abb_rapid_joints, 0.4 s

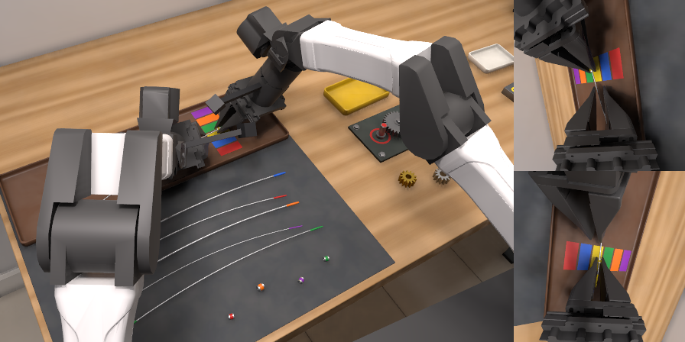R joints 17 68 41 48 76 95, 615 -43 19, 28 33 -90, 91 19 36, 7. L joints 24 51 87 -1 86 110, 594 -1 23, 60 -35 -72, -77 -2 -63, 13. Camera 6 203 713, 55 -30 -78, -41 -91 5
T_ROB_R: MoveAbsJ [17.1,68.2,41.5,48.1,76.5,94.9], vmax, fine, tool0;
T_ROB_R: g_MoveTo 6.7;
T_ROB_L: MoveAbsJ [24.3,50.5,86.8,-1.1,85.6,109.5], vmax, fine, tool0;
T_ROB_L: g_MoveTo 13.0;

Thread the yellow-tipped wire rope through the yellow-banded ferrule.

T_ROB_R: MoveAbsJ [17.1,68.2,41.7,48.0,76.4,94.9], vmax, fine, tool0;
T_ROB_R: g_MoveTo 0.0;
T_ROB_L: MoveAbsJ [24.3,44.1,92.2,-1.0,85.7,109.6], vmax, fine, tool0;
T_ROB_L: g_MoveTo 12.5;
